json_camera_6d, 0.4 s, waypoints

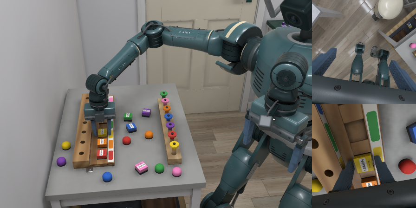R -205 106 1267, 0 84 54, 99 -6 9, 43. L 259 110 759, 0 83 55, -64 -43 64, 110. Base. Camera 819, 0 -83 -55
{"right": {"position": [-0.205, 0.106, 1.267], "rotation": [-0.109, -0.539, 0.835, 0.994, -0.060, 0.091], "gripper": 0.043}, "left": {"position": [0.259, 0.110, 0.759], "rotation": [-0.769, 0.353, -0.533, -0.640, -0.426, 0.640], "gripper": 0.110}, "base": [0.000, 0.000, 0.000]}

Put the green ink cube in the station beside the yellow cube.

{"right": {"position": [-0.205, 0.100, 1.263], "rotation": [-0.109, -0.538, 0.836, 0.994, -0.062, 0.090], "gripper": 0.053}, "left": {"position": [0.259, 0.110, 0.759], "rotation": [-0.769, 0.353, -0.534, -0.640, -0.426, 0.640], "gripper": 0.110}, "base": [0.000, 0.000, 0.000]}
